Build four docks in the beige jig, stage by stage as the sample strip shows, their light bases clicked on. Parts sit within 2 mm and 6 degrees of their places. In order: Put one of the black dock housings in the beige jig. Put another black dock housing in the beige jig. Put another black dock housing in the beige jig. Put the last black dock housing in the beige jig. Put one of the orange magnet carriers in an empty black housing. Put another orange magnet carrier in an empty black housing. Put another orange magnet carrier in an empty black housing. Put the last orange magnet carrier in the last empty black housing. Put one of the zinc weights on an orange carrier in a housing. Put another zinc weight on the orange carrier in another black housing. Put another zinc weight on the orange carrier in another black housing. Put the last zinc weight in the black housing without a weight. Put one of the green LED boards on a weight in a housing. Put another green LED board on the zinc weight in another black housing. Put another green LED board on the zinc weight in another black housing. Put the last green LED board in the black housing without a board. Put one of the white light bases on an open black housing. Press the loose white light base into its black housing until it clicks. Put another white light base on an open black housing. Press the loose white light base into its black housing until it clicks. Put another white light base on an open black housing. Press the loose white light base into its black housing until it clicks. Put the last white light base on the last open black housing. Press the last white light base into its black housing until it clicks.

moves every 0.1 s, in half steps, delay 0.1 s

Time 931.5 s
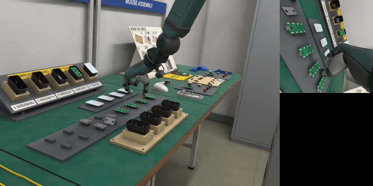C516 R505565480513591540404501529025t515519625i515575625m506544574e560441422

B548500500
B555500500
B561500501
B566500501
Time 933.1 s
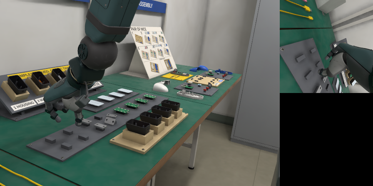C516 R462565403513590541404501528025t515519625i515575625m506544574e516441344

B500500477
R502500501 B500500458
B500500446
B500500443
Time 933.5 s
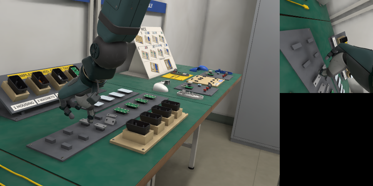C516 R471565412517590539407501536025t515519625i515575625m506544574e518441347

R502500501 B500500449
R500500500 B500500463
B500500483
R497500498
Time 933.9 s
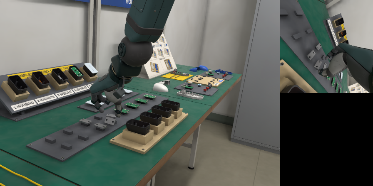C516 R487565425522591537413501549025t515519625i515575625m506544574e526441355

hold
hold
hold
hold
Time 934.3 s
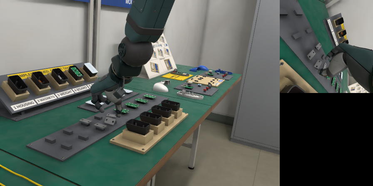C516 R486565425521591537412501548025t515519625i515575625m506544574e526441355

R500508500
R500518500502500501500
R499526502
R500528500502500501500
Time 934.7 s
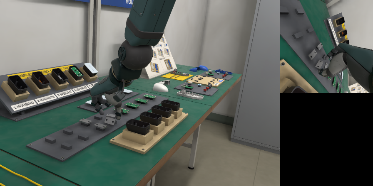C516 R486567425521590537412500548025t515519625i515575625m506544574e526442356

R500520500502500501500
R500512500
R500506500
hold
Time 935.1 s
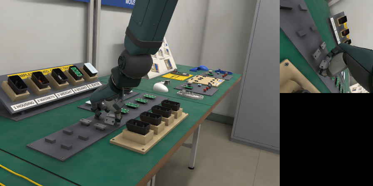C516 R486571425521590538412500548025t515519625i515575625m506544574e525446357

hold
Rt500505500i500496501
hold
Rt500505500i500496500
Rt500505500i500494500
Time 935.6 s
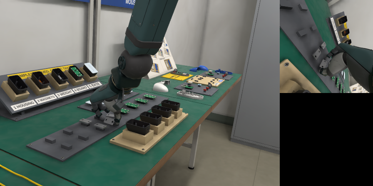C516 R486571425521590538412500548020t515523625i515572626m506544574e525446357

Rt500505500i500494500
Rt500502500i500495500
Rt500503499i500497499
Rt501507498i501493498m500500498
Rt501508498m500500497
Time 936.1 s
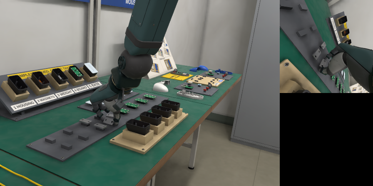C516 R486571425521590538412500548016t515525625i515569626m506544574e525446357

R500496500t501509498i501493498m500500497
R500490500m500500497
R498484499499502502500t500508499m500500497
R499478494m500500497
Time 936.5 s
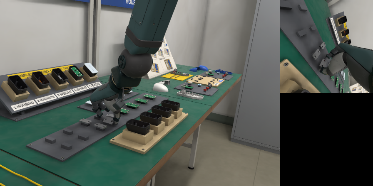C516 R486571425521590538412500548015t515526624i516568625m506544571e525445357

R494468484497504505500
R488460468493508510500m500500497
R476464446492508512500
R468474426491504513500
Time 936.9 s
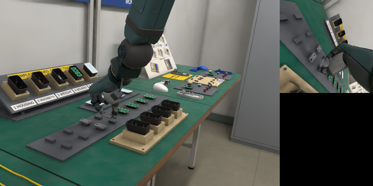C516 R485564422518592535414497551015t515526625i516568625m506544567e526439354

R464486416491502513500m500501498
R463492418491502513500
R467496427491502513500
R472498438491502511500
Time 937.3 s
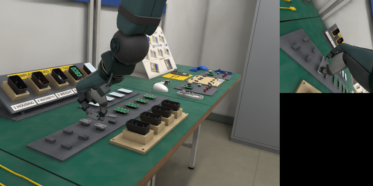C516 R477560405510595529416492554015t515526625i516568625m506545565e522432347

R480500458493502507500
R487500472
R493500486
hold
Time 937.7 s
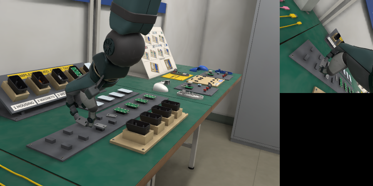C516 R473560395504597524417490556016t515526625i516568625m506545564e519430343

R498500499500500500500
hold
B500500501
B500500510
B500500528
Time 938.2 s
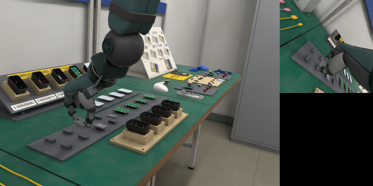C516 R472560394504597524417490555016t515526625i516568625m506545564e519430343

B500500546
R499500497 B500500555
B500500555
B500500545
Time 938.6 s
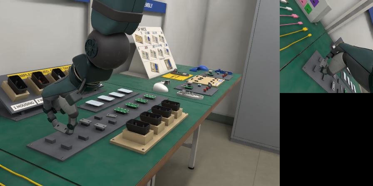C516 R462560381501597524411490545016t515526625i516568625m506545564e514430336

B500500528
B499500510
R501500503 B495500500
B489500498
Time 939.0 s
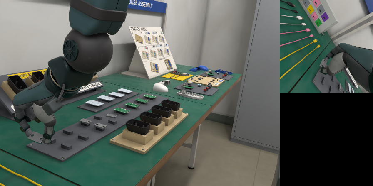C516 R455560370499597525408490537016t515526625i516568625m506545564e511430330

B482500499
B475500500
B468500500
Rt501508498i500493499 B462500500
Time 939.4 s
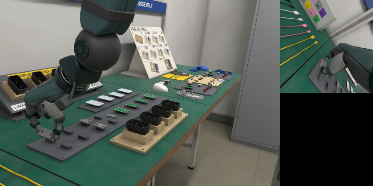C516 R459560377499597525408490537016t515526625i516568625m506545564e515430337

B457500500
B452500500
B446500501
B442500501
